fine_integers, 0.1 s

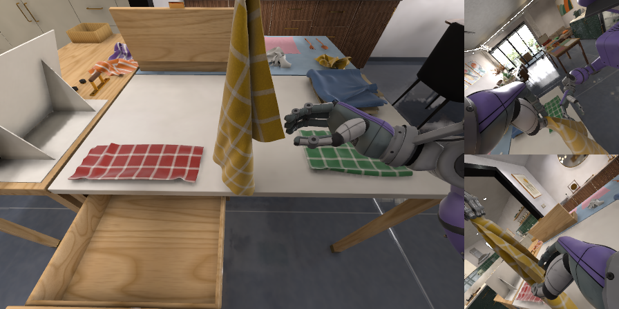R 417 -115 1036, -9 98 -18, 100 9 0, 37, tips 15 21 124, 21 73 125, 4 73 125, -12 73 121. L 472 -14 1258, 3 -14 -99, -3 99 -14, 0, tips 16 -43 122, 22 -56 126, 4 -54 124, -13 -51 122. Base. Head 0 50. Camera 180 0 1251, 64 0 -77, 0 -100 0
41730,-11510,103645,-12634,-13872,-10587,3657,1486,2136,12410,2104,7277,12539,383,7309,12498,-1218,7293,12135,47221,-1448,125839,-535,31025,-2134,0,1599,-4329,12217,2152,-5644,12565,410,-5366,12387,-1259,-5072,12179,0,0,0,-15,8721

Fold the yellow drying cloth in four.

41845,-10708,103447,-12638,-13876,-10590,3673,1499,2123,12410,2101,7330,12538,380,7302,12501,-1222,7284,12137,47224,-1440,125846,-532,31026,-2136,0,1720,-5702,11627,2041,-4473,12121,430,-5040,12232,-1260,-5068,12181,1,0,0,4,8694
